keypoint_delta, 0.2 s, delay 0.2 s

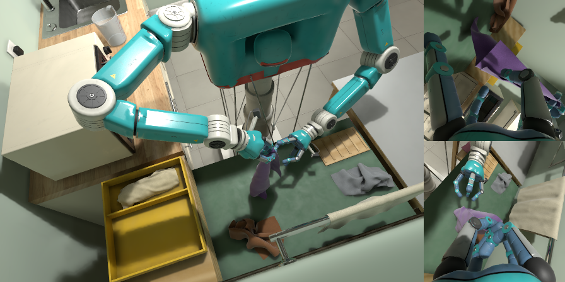R 82 707 324, 68 73 4, 16 -10 -98, 0, tips 0 -1 117, -17 0 78, 0 10 123, 11 0 101. L 137 895 388, -80 18 -58, 56 -16 -82, 34, tips 0 24 123, 96 0 109, 0 -24 123, -96 0 109. Base. Camera 1773, -12 88 46, 99 14 0

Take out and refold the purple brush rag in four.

R500500499499501505501500497t500505496i500500501m500489494r503500497 L505510471469500533486500542t500501500i501500499m500500500r500500500 B500500500
